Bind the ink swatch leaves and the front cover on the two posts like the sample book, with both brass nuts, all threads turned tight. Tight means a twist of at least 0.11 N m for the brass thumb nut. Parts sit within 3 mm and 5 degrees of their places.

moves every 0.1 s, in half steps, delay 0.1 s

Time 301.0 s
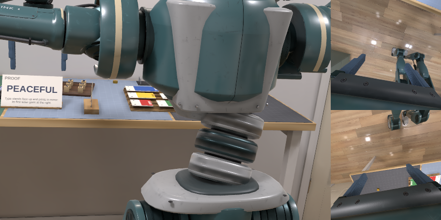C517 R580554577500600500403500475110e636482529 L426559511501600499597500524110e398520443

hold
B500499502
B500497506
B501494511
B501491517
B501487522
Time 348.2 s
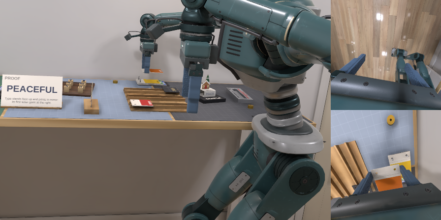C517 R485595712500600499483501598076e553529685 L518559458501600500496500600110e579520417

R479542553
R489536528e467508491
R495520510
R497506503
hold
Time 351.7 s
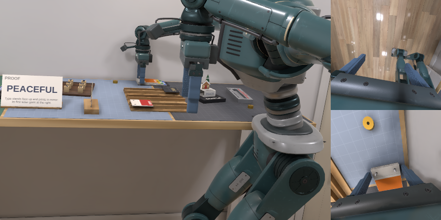C517 R482608720500600500483500598092e543533682 L518559458501600500496500600110e579520417

hold
hold
R500488500
R500470500
R500450487
R498434467
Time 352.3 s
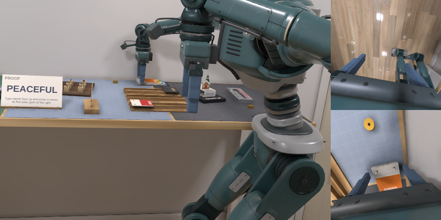C517 R482603720500600500483500598092e546531683 L518559458501600500496500600110e579520417

R500442442
R500470421
R499490406
R499498400
R498500398
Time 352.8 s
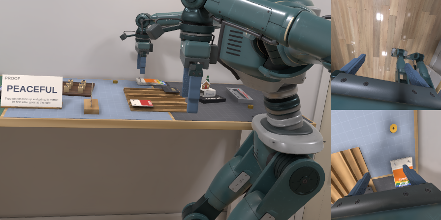C517 R482593700500600500483500598092e555528685 L518559458501600500496500600110e579520417

R498502398
R498502396
R498500398
R498500398
R498500398
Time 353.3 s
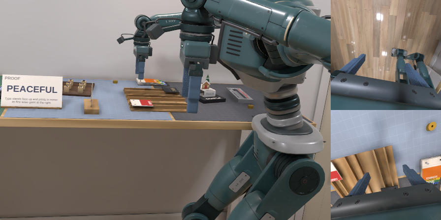C517 R482593672500600500483500599092e554528685 L518559458501600500496500600110e579520417

R498500398
R498500398e461500493
R499500400e453496490
R499500400500500500500e449504485
R499502400e444512480
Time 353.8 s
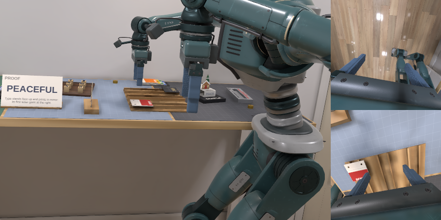C517 R482593643500600500483500599092e543529682 L518559458501600500496500600110e579520417

R499502400e440508477
R499506417
R500516442
R501518468
R500508487
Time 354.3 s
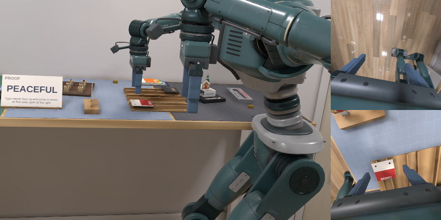C517 R482596622500600500483500599092e531532677 L518559458501600500496500600110e579520417

hold
hold
hold
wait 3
R500516500
R500534500
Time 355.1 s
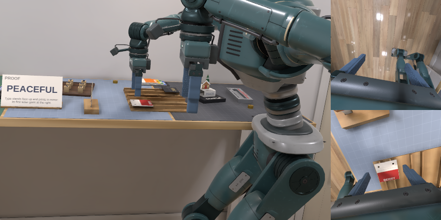C517 R482597621500600500483500599092e530532677 L518559458501600500496500600110e579520417

R501538502
R500532500
R500526500
R500522500
hold
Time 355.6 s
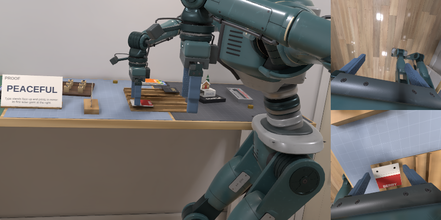C517 R482606621500600500483500598092e530535676 L518559458501600500496500600110e579520417

hold
hold
R500500500500500500479
hold
hold
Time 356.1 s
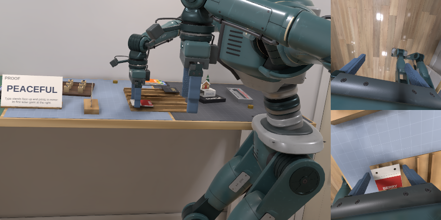C517 R482607621500600500483500598082e530535676 L518559458501600500496500600110e579520417

hold
hold
hold
R498488501500500500492
R499470503
R500452517
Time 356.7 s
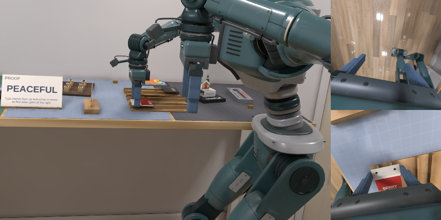C517 R482605621500600500483500598076e530534676 L518559458501600500496500600110e579520417

R501440538
R502448563
R502474587
R501494600
R502500602
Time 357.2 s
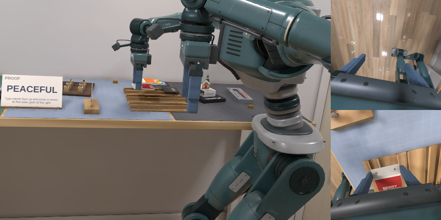C517 R482593637500600500483500598076e543530682 L518559458501600500496500600110e579520417

R502500602
R500500603
R500500603
R502502604
R502502604
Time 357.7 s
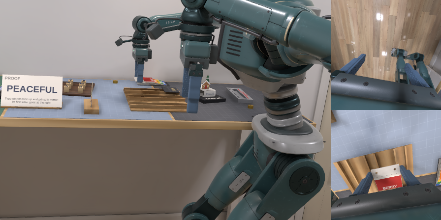C517 R482593666500600500483500598076e554528685 L518559458501600500496500600110e579520417

R500500603
R500500603
R502500604
R502500604
R500500603
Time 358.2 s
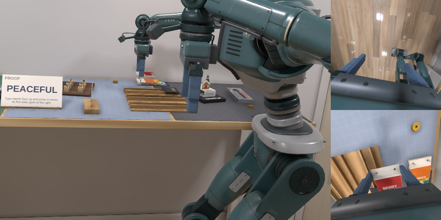C517 R482594695500600500483500599076e555528685 L518559458501600500496500600110e579520417

R500510598
R500526592e461504493
R499538571
R499540543
R501532519
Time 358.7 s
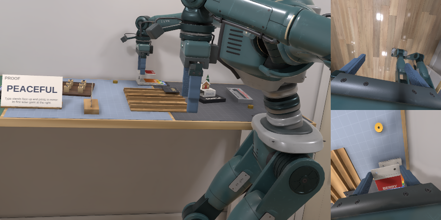C517 R482600718500600500483500598076e546530683 L518559458501600500496500600110e579519417

R500514506
hold
hold
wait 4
R497502499
R497504499
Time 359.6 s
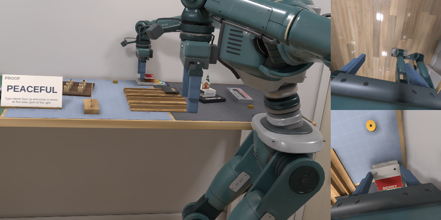C517 R482603720500600500483500598076e545531683 L518559458501600500496500600110e579519417

R497508499
R499508498
R500506500
R501502502
R501502502
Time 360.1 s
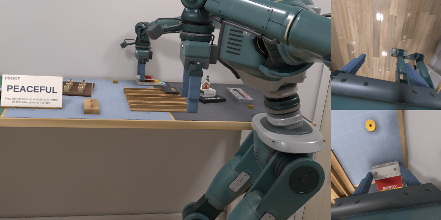C517 R482604720500600500483500598076e544532683 L518559458501600500496500600110e579519417

R501502504
R501504504
R501506502
R502508499
R501508497
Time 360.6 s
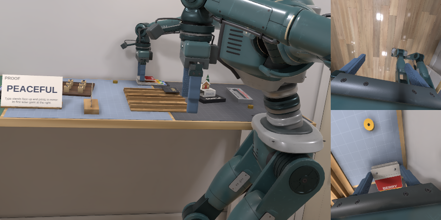C517 R482606720500600500483500598076e544532682 L518559458501600500496500600110e579519417

R499506498
R497504499
R497504497
R496504495
R496506495
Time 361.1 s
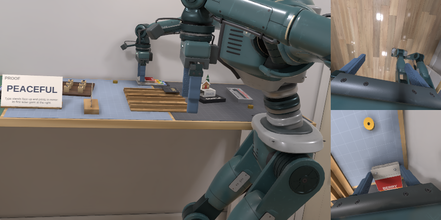C517 R482606720500600500483500598076e544532682 L518559458501600500496500600110e579519417

hold
R500502500
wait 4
R500498500500500500516
hold
hold
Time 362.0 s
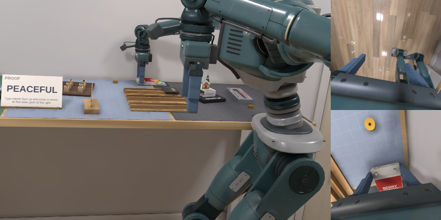C517 R482607719500600500483500598084e544532682 L518559458501600500496500600110e579519417

hold
R500498500
R500482500
R501462497
R512446485
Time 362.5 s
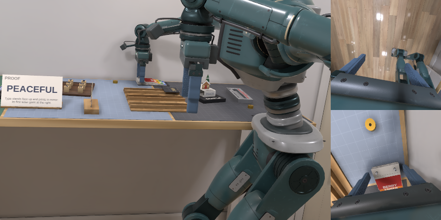C517 R482604719500600500483500598092e545531683 L518559458501600500496500600110e579519417

R525440469
R539458449
R548482433
R553496425e575490506
R556500422e574492504
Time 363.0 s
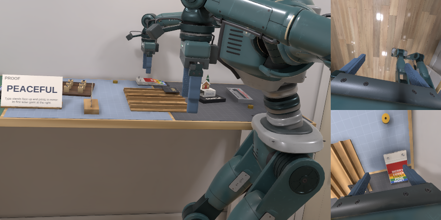C517 R491593707500600501483499598092e564526686 L518559458501600500496500600110e579520417

R558502421e570492500
R556502422e563494498
R554504422497500499500
R550508428
R540514447
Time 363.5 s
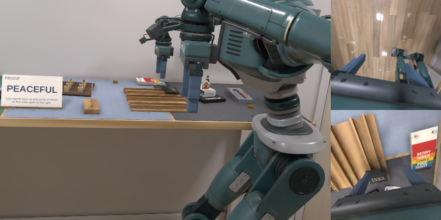C517 R506594686500600501483499598092e581524685 L518559458501600500496500600110e579520417

R525516465
R511512483
hold
hold
hold
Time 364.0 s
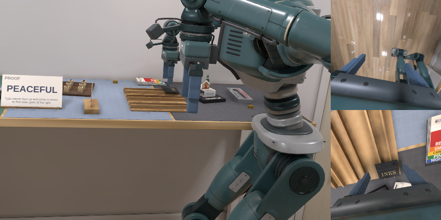C517 R511596679500600500483500598092e583523685 L518559458501600500496500600110e579520417

hold
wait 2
R501516502
R500532504
R500534504
R501530502
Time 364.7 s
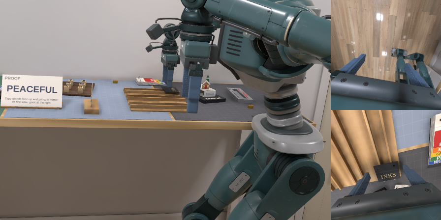C517 R511602680500600500482500598092e582523685 L518559458501600500496500600110e579520417

R500526500
R500522500
hold
R500502500
hold
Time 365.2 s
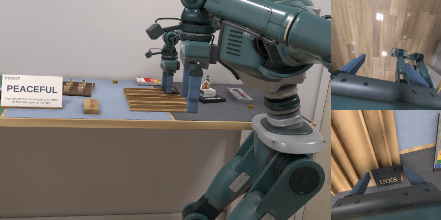C517 R511606680500600500482500598092e580523686 L518559458501600500496500600110e579520417

R500500500500500500479
hold
hold
hold
hold
hold
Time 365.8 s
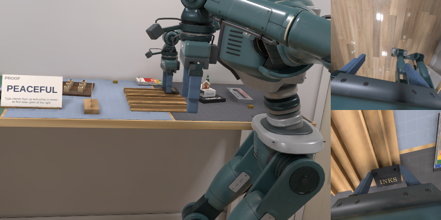C517 R511606680500600500482500598076e580523686 L518559458501600500496500600110e579520417

R500490500500500500492
R501472502
R492454512
R478442527
R464452547
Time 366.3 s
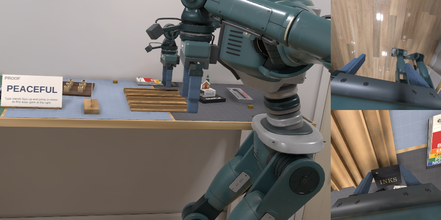C517 R509597683500600500483500598076e581523685 L518559458501600500496500600110e579520417

R452476565
R445492576
R444500578
R442500579
R440500580
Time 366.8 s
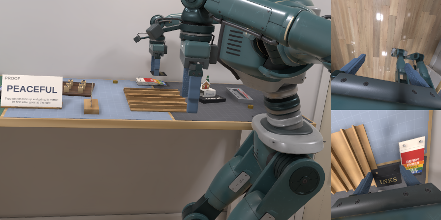C517 R494593703500600499483501598076e565526687 L518559458501600500496500600110e579520417

R444512578
R450530572
R461538555
R476538532
R489530517
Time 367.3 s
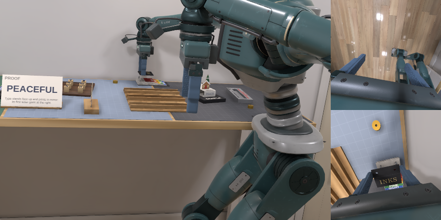C517 R482601719501600499483501598076e546531683 L518559458501600500496500600110e579520417

hold
hold
hold
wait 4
R500504500
R501508502
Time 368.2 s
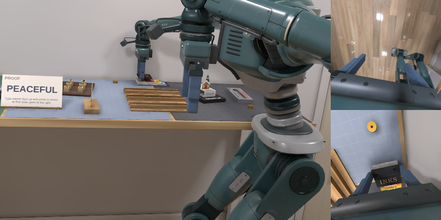C517 R482602720500600500483500598076e545532683 L518559458501600500496500600110e579520417

R500508500
R500506500
R499506498
R499504498
R499504498
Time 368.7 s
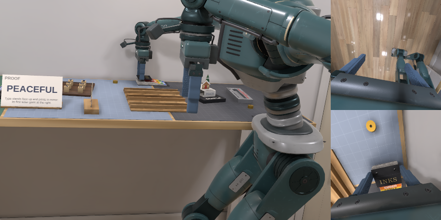C517 R482604720500600500483500598076e544532683 L518559458501600500496500600110e579520417

R497502497
R497504497
R499506498e500494500
R500508500
R500506500
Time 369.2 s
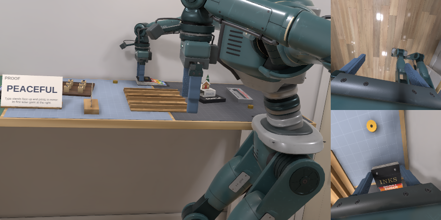C517 R481606719500600500483500598076e544532682 L518559458501600500496500600110e579521417

R501506502
R501506502
R503506503
R504508505
hold
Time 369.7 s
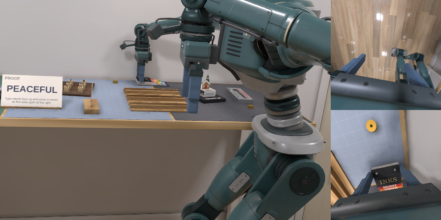C517 R481606719500600499483501598076e543532682 L518559458501600501496500600110e579521417

hold
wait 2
R504504505
R503500503
R500496500
hold
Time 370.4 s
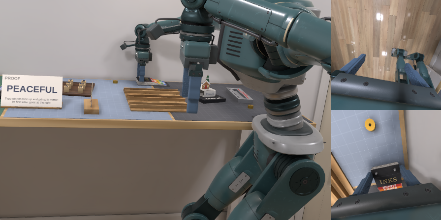C517 R482606720500600500483500598076e544532683 L518559458501600500496500600110e579521417

R500500500
R501504502
R500506500
R499506498
R497504497
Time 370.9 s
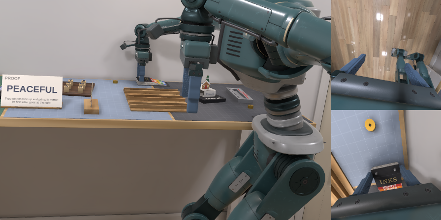C517 R482606719500600500483500598076e543532682 L518559458501600500496500600110e579521417

hold
R497504497
hold
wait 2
R498502490500494500500
R500502483500488500500
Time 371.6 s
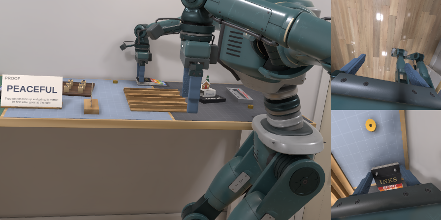C517 R481606718500600500481500598076e544532682 L518559458501600500496500600110e579521417

R503502480500484500500
R505502479500482500500
R506502476500482500500
R506502476500482500500
R504502477500482500500
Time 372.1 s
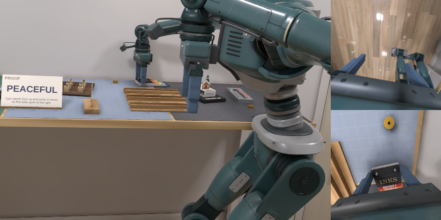C517 R482606712500600500465500594076e548531684 L518559458501600500496500600110e579521417

R504502475498482501500
R504502475498482501500
R506500476500480500500
R506500476500480500500
R504500477498482501500
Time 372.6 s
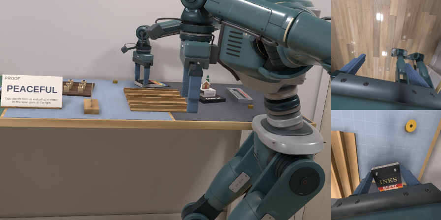C517 R484606706500600500449500586076e552530685 L518559458501600500496500600110e579521417

R504500482500486500500
R503500484500488500500
hold
R499500498
hold
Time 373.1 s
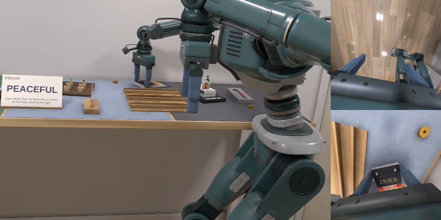C517 R484606702500600500441500581076e554530685 L518559458501600500496500600110e579521417

hold
R500500500500500500516
hold
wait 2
R500490500
R500474500
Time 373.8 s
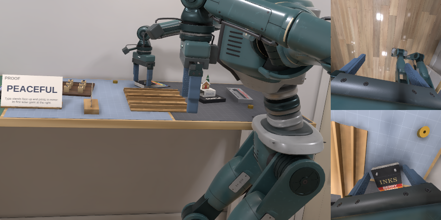C517 R484606702500600500441500581092e554530685 L518559458501600500496500600110e579521417

R500450500
R500426500
R498412501
R500410500
R500424500
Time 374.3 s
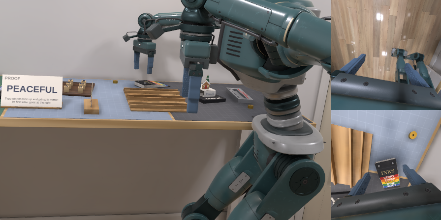C517 R484588702500600500441500581092e557527686 L518559458501600500496500600110e579521417

R500444500
R500468500
R498488501
hold
hold
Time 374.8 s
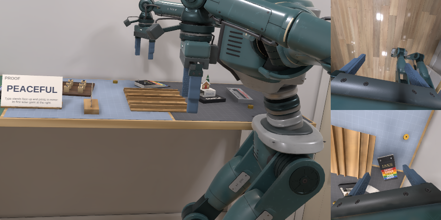C517 R484577702500600500441500581092e557527686 L518559458501600500496500600110e579521417

hold
B499502496
B495507484
B491514468
B487521453
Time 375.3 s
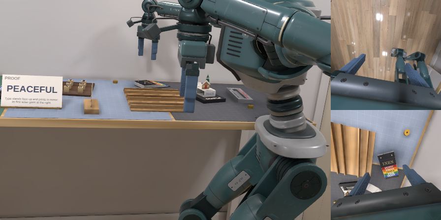C517 R494578704500600500445500584092e565527684 L515559459501600500501500600110e574521415

B483527443
B481530436
R501498497 B481531433
B483529436
B485525444
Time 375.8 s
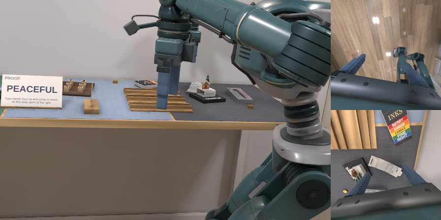C517 R542577705500600500467500594092e607527668 L505559461501600500525500597110e551521405

B488520456
B492513470
B496506486
hold
hold
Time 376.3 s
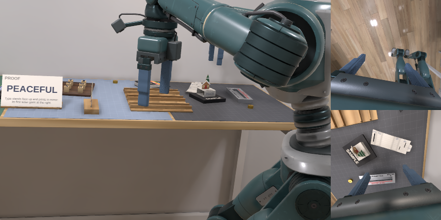C517 R561577702500600500476500597092e622527659 L500559463501600500534500594110e541521402

hold
hold
R508504486500490500460
R517508472500478500460
R530514455500464500460
